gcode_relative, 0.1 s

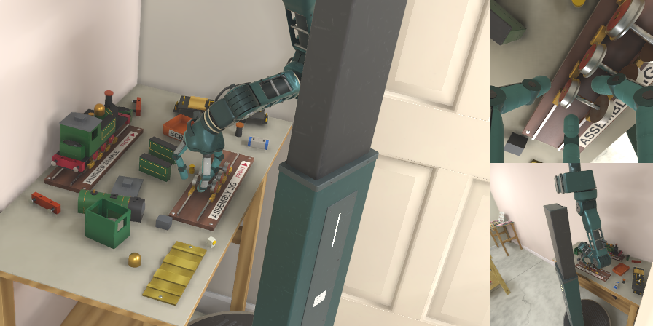R 150 134 48, 4 2 -100, -89 -46 -4, 51, tips 0 -34 152, 29 17 152, -29 17 152. Base. Camera -850 1216 1013, 53 -67 -52, -73 -68 12

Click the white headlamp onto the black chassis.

G91 G1 X-1.3 Y2.4 Z6.3 A1.5 B1.1 C-3.5 S51.8
